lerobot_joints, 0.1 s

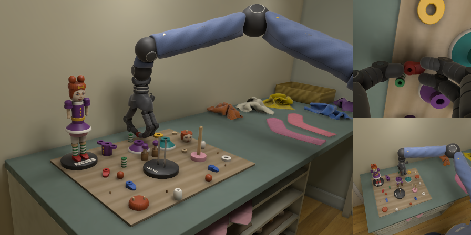R joints 113 16 -126 73 -67 29 -25, 944 -119 34, 0 0 -100, -99 16 0, 24, tips 0 -25 158, 15 22 160, -15 22 160. Torso joints 513. Camera 290 885 488, 42 -86 -30, -89 -46 6
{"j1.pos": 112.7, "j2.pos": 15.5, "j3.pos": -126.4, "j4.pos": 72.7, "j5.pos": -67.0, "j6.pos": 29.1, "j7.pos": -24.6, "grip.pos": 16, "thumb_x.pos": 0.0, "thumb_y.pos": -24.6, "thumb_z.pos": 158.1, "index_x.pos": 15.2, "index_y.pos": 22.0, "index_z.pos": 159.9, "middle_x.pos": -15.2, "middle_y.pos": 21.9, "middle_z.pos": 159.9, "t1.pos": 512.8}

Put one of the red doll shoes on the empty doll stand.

{"j1.pos": 114.6, "j2.pos": 16.0, "j3.pos": -123.5, "j4.pos": 74.4, "j5.pos": -70.5, "j6.pos": 29.2, "j7.pos": -16.5, "grip.pos": 6, "thumb_x.pos": 0.0, "thumb_y.pos": -21.9, "thumb_z.pos": 157.3, "index_x.pos": 15.2, "index_y.pos": 18.0, "index_z.pos": 158.9, "middle_x.pos": -15.2, "middle_y.pos": 17.9, "middle_z.pos": 158.9, "t1.pos": 512.7}
